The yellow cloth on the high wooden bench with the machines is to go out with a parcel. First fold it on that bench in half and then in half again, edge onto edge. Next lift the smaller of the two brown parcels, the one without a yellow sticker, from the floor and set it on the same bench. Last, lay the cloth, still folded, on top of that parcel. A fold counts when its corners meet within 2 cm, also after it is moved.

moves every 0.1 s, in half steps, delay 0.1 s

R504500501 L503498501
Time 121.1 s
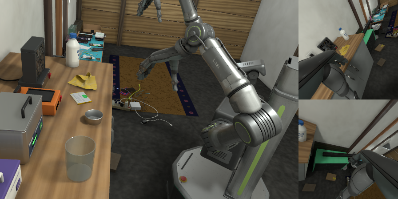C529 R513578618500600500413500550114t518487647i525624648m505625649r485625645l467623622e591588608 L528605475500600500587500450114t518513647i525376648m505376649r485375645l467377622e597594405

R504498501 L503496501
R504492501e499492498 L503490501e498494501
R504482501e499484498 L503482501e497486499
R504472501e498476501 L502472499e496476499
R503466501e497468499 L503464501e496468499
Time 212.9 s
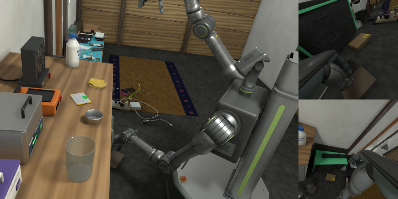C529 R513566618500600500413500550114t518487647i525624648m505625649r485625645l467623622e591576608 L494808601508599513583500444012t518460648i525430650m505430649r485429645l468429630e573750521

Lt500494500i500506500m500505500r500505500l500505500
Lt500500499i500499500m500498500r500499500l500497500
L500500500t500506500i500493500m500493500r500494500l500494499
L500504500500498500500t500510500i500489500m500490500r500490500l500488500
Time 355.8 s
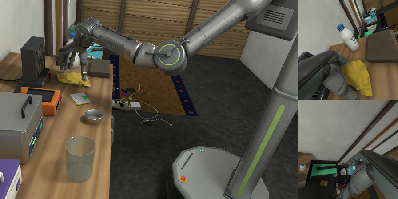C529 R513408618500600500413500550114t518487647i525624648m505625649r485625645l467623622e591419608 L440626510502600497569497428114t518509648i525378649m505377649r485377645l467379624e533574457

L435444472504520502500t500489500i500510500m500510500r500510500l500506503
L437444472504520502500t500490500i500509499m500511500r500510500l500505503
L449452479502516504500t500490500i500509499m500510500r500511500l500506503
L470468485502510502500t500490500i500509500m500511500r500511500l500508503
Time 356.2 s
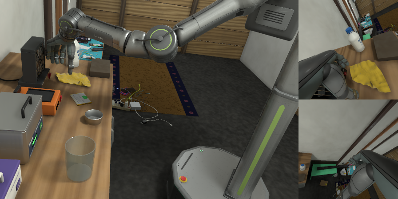C529 R513408618500600500413500550114t518487647i525624648m505625649r485625645l467623622e591419608 L429618505501600500560499420087t518495648i525392649m505390649r485389645l467386627e523563459

L488482494t500489500i500510500m500511500r500511500l500509502
Lt500490500i500510500m500511500r500511500l499509501
Lt500491500i500511500m500511500r500511500l498510501
Lt500491500i500511500m500511500r500511500l499509500
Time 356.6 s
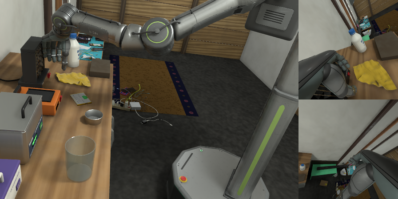C529 R513408618500600500413500550114t518487647i525624648m505625649r485625645l467623622e591419608 L426615504500600500557500418061t518483648i525404649m505404649r485404645l468399630e519558460

Lt500491500i500511500m500511500r500510500l499510500
Lt500491500i500511500m500510500r500510500l499510500
Lt500490500i500510500m500510500r500511500l499511500
Lt500490500i500511500m500511500r500511500l499511500
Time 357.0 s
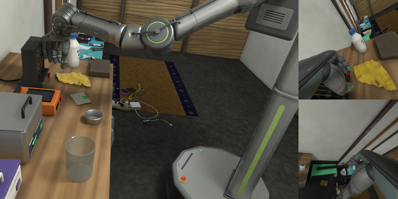C529 R513408618500600500413500550114t518487647i525624648m505625649r485625645l467623622e591419608 L426615504500600500557500418036t518472648i525418649m505418649r485417645l468412630e519558460

Lt500490500i500506500m500506500r500505500l499511500
Lt500495500i500505500m500505500r500505500l499505500
Lt500499500i500501500m500501500l499505500
Lt501494498i500505499m500504499
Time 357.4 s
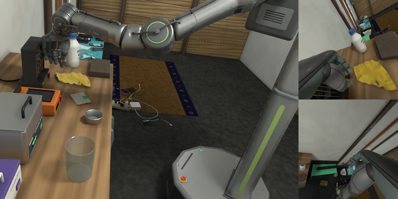C529 R513408618500600500413500550114t518487647i525624648m505625649r485625645l467623622e591419608 L426615504500600500557500418017t518462648i525427649m505427650r485426645l468423630e519558460

Lt500499500i500501500m500501500l499502500
Lt500499500m500501500
hold
hold
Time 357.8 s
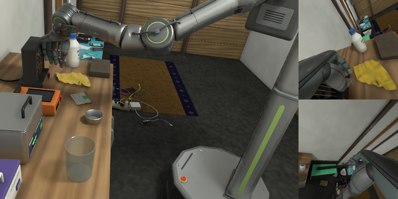C529 R513408618500600500413500550114t518487647i525624648m505625649r485625645l467623622e591419608 L426615504500600500558500418014t518460648i525429649m505428649r485428645l468426630e520558460

L506502506500508502500l499500500
L510506514498516504500
L513512522498526508500
L515516526498532510500
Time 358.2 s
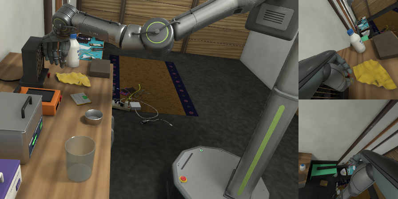C529 R513408618500600500413500550114t518487647i525624648m505625649r485625645l467623622e591419608 L426616505498600500553501415014t518460648i525429649m505428649r485428645l467426630e519559460

L517520529498538510500
L517520531498540510500
L517520531498540510500
L517520531498540512500
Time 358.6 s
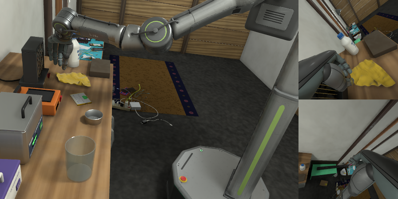C529 R513408618500600500413500550114t518487647i525624648m505625649r485625645l467623622e591419608 L428620510492600499533502406014t518460648i525429649m505428649r485428645l467426630e519559464

L519520531498540512500
L519524531498538510500
L517536527498536510500
L513548524500532508500
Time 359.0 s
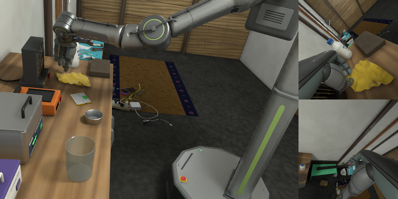C529 R513408618500600500413500550114t518487647i525624648m505625649r485625645l467623622e591419608 L430624515486599500510502401014t518460648i525429649m505428649r485428645l467426630e517558469

L511552518500522506500
L510548510500512504500
L508532504
hold
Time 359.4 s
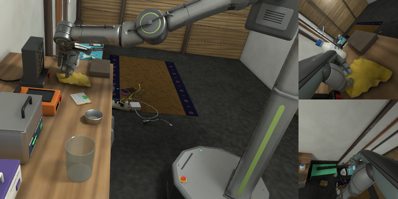C529 R513408618500600500413500550114t518487647i525624648m505625649r485625645l467623622e591419608 L431634518483598503498502400014t518460648i525429649m505428649r485428645l467426630e514555477

hold
L508494500
hold
hold
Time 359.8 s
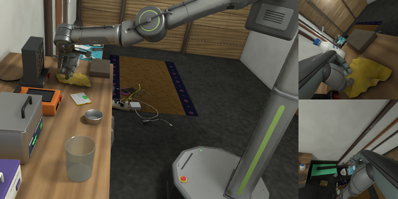C529 R513408618500600500413500550114t518487647i525624648m505625649r485625645l467623622e591419608 L431635518483598503497502400014t518460648i525429649m505428649r485428645l467426630e513554479

hold
L506496500
L506498500
L506502500
L506504500
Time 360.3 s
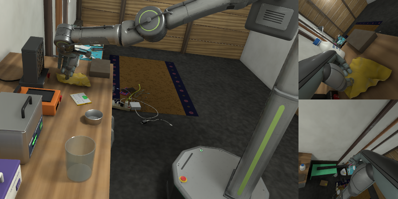C529 R513408618500600500413500550114t518487647i525624648m505625649r485625645l467623622e591419608 L431635518483598502497502400014t518460648i525429649m505428649r485428645l467426630e513554480

hold
L508504500498500500500
hold
hold
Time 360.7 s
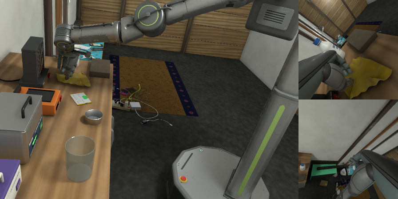C529 R513408618500600500413500550114t518487647i525624648m505625649r485625645l467623622e591419608 L430635518483598503497502400013t518460648i525429649m505428649r485428645l467426630e511550482

Lt499499500
hold
L510502498t499501500i500497501m500498500r500498500l500498500
L510502494496500500500t500506500i500492501m500495500r500495500l500495500
L510502490494500500500t500511500i500487500m500492500r500492500l500492500
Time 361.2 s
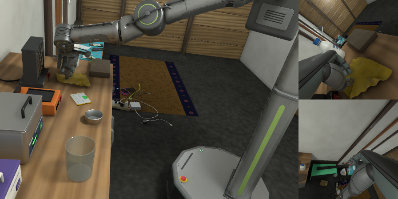C529 R513408618500600500413500550114t518487647i525624648m505625649r485625645l467623622e591419608 L430635518483598502497502400013t518460648i525430649m505428649r485428645l467425630e511550483

L510504488t500512500i500482500m500490500r500490500l500490500
L510502490t500512500i500479500m500489500r500489500l500489500
L510502492t501515500i500476500m500489500r500489500l500489500
L510502492t501517499i500476499m500489500r500489500l500490500
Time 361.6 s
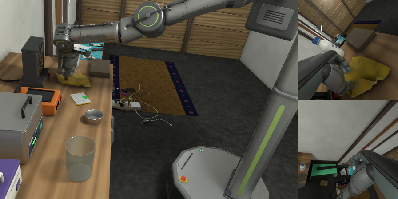C529 R513408618500600500413500550114t518487647i525624648m505625649r485625645l467623622e591419608 L430635516483599500497500400037t517472648i525417648m505417649r485416645l467414630e512551481

L510502492t501518499i500477499m500489500r500489500l501492500
L510502492t501518499i500479499m500489500r500489500l501493500
L510502492t501518499i500482499m500489500r500489500l500490500
L510502492t501518498i501486498m500489500r500489500l500491499
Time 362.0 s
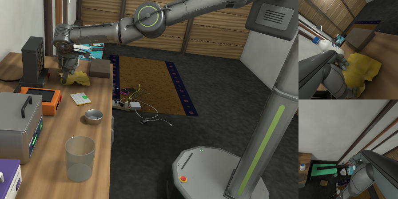C529 R513408618500600500413500550114t518487647i525624648m505625649r485625645l467623622e591419608 L430636515483599500497500400077t518491647i524390647m505402649r485402645l468401630e512551481

L510500490t501518498i501494500m500488500r500490500l500492498
L510500490t500512499i500503502m500483500r500490500l500490496
L510502490t499501501i500504503m500480499r500490500l500491497
L510502492t499499502i500503503m500479499r500490500l499488495
